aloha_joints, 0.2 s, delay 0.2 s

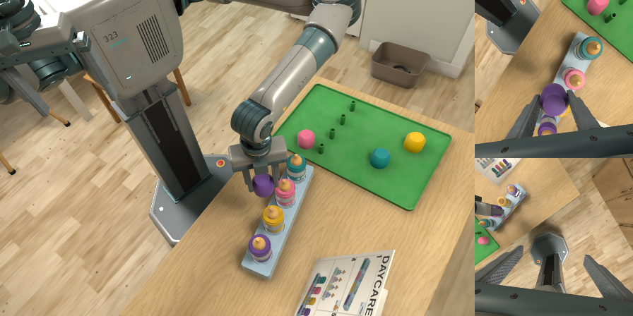R joints 135 49 -84 127 -41 101 -65, 339 -218 545, 0 0 -100, -50 -87 0, 128. L joints 96 19 -103 102 93 -78 -129, 562 28 196, -1 0 -100, 52 85 0, 55. Torso joints 847. Base. Camera 946 -227 998, -51 26 -82, 63 76 -14
[1.670, 0.334, -1.800, 1.788, 1.626, -1.363, -2.255, 0.43, 2.363, 0.848, -1.466, 2.216, -0.722, 1.769, -1.130, 1.00, 0.847, 0.000, 0.000, 0.000]

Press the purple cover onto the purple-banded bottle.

[1.650, 0.087, -1.770, 1.359, 1.685, -1.398, -2.412, 0.42, 2.361, 0.849, -1.467, 2.219, -0.723, 1.765, -1.129, 1.00, 0.848, 0.000, 0.000, 0.000]
